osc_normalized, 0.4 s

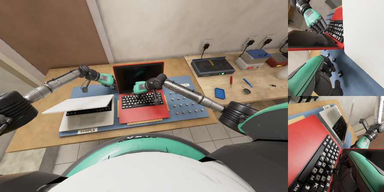R 439 -23 906, 33 -3 -94, 6 100 -1, 5, tips 17 32 107, 18 60 108, 6 44 64, -10 41 58, -21 41 53. L 543 175 883, 30 -6 -95, 18 98 0, 14, tips 17 -26 106, 17 -68 108, 6 -44 74, -10 -40 66, -21 -39 59. Base. Head -7 58. Camera 72 -7 1465, 53 -6 -85, -11 -99 0

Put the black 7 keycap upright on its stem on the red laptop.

[0.024, 0.081, -0.031, -0.008, 0.001, 0.070, 1.00, 0.000, 0.000, 0.000, 0.000, 0.000, 0.000, 0.000, 0.000, 0.000, 0.000, 0.000, 0.000, 0.000, 0.000, 0.000, -0.007, -0.018, -0.015, 0.000, -0.008, -0.079, 0.71, 0.000, 0.000, 0.000, 0.000, 0.000, 0.000, 0.000, 0.000, 0.000, 0.000, 0.000, 0.000, 0.000, 0.000, 0.000, 0.000, 0.000, 0.000, 0.000, 0.000]
